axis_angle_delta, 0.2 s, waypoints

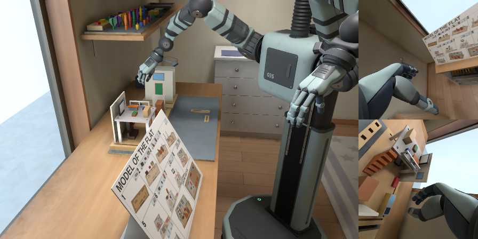R 453 -511 979, 5 -46 -89, 95 31 -10, 16, tips 13 25 104, 20 53 106, 6 54 105, -8 34 55. L 433 356 1161, 0 0 -100, -100 0 0, 81, tips 13 10 103, 18 -89 104, 3 -89 105, -11 -90 102. Base. Camera 976 731 1458, -44 -77 -46, -87 50 -1

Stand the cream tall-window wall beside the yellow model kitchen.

right position: -0.8 -0.4 -0.1; rotation: 0.01 0.02 1.00 3.3; gripper: 1.6; thumb: 0.0 0.0 0.0; index: 0.0 0.0 0.0; middle: 0.0 0.0 0.0; ring: 0.0 0.0 -0.1
left position: 0.0 0.1 0.0
base: 0.0 0.0 0.0
